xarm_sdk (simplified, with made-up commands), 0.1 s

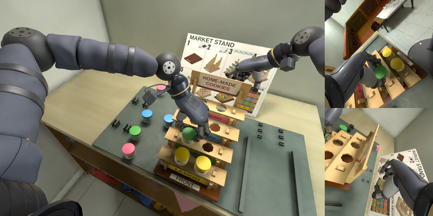R 661 -60 1000, 0 0 -100, 26 97 0, 26, tips 16 19 107, 16 75 108, 6 43 74, -10 40 66, -21 39 60. L 432 61 951, -1 1 -100, 22 97 1, 38, tips 15 -19 124, 24 -72 126, 6 -72 125, -10 -42 56, -22 -42 51. Base. Head 22 46. Camera 125 30 1373, 64 26 -72, 38 -93 0
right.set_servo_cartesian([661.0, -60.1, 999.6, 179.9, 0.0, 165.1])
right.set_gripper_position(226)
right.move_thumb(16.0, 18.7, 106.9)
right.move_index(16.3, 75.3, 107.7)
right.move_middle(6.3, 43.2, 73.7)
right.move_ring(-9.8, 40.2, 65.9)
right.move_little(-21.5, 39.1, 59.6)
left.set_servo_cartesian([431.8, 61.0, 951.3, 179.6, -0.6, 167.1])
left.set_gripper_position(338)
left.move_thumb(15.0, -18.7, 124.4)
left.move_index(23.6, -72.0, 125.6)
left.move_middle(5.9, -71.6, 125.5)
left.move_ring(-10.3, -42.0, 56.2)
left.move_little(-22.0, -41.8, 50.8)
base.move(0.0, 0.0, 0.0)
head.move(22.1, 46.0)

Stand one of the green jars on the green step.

right.set_servo_cartesian([661.0, -60.0, 999.6, 179.9, 0.0, 165.1])
right.set_gripper_position(227)
right.move_thumb(16.0, 18.8, 106.9)
right.move_index(15.9, 75.0, 107.6)
right.move_middle(6.3, 43.2, 73.8)
right.move_ring(-9.8, 40.1, 66.0)
right.move_little(-21.3, 39.1, 59.9)
left.set_servo_cartesian([432.0, 61.0, 952.1, 179.6, -0.6, 167.2])
left.set_gripper_position(213)
left.move_thumb(15.0, -21.7, 124.4)
left.move_index(23.6, -70.1, 125.6)
left.move_middle(5.9, -70.6, 125.5)
left.move_ring(-10.5, -42.2, 56.1)
left.move_little(-21.6, -41.8, 50.6)
